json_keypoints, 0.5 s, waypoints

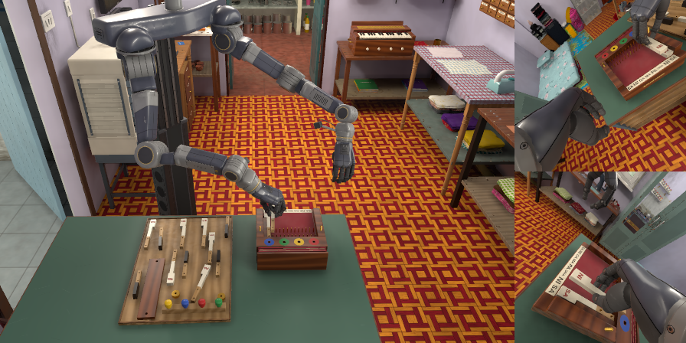R 572 -78 943, 5 4 -100, 75 66 6, 7, tips 15 37 124, 23 59 125, 6 59 125, -10 43 56, -22 42 51. L 646 198 990, -13 5 -99, -64 76 12, 20, tips 15 -29 124, 21 -64 125, 4 -64 126, -12 -65 122, -28 -67 109. Base. Camera 1282 -954 1890, -55 62 -56, 75 67 0
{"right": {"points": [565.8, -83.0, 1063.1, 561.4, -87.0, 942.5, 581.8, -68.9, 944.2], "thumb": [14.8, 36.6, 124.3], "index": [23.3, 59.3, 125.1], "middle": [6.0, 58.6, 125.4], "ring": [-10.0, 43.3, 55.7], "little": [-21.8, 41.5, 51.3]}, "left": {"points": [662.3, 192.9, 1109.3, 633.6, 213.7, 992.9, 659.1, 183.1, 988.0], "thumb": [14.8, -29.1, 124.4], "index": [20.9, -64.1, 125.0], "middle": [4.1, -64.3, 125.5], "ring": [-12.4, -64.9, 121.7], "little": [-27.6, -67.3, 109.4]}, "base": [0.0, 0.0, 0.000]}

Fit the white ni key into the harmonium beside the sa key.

{"right": {"points": [566.2, -83.6, 1053.8, 564.8, -85.1, 933.4, 579.7, -71.9, 934.8], "thumb": [15.7, 48.6, 120.3], "index": [22.5, 53.7, 123.3], "middle": [5.6, 52.4, 123.0], "ring": [-10.3, 42.8, 55.8], "little": [-21.3, 41.1, 51.7]}, "left": {"points": [662.7, 193.0, 1109.2, 634.0, 213.6, 992.8, 659.3, 183.3, 988.0], "thumb": [14.6, -29.7, 124.8], "index": [20.9, -64.3, 125.1], "middle": [4.2, -65.0, 124.9], "little": [-27.6, -67.4, 109.4]}, "base": [0.0, 0.1, 0.000]}
